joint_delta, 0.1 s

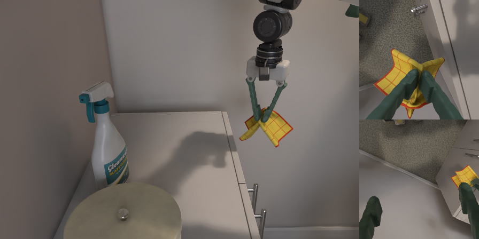R joints 163 -4 -91 93 -84 41 -172, 430 51 1172, 0 0 -100, 0 100 0, 124. L joints -39 144 60 110 -68 8 97, 540 273 900, 1 1 -100, 90 43 1, 2. Torso joints 392. Camera 40 877 1298, 74 -49 -47, -56 -82 -3

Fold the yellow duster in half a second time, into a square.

R490500497505505493505500 L438514513500511454638503 T507
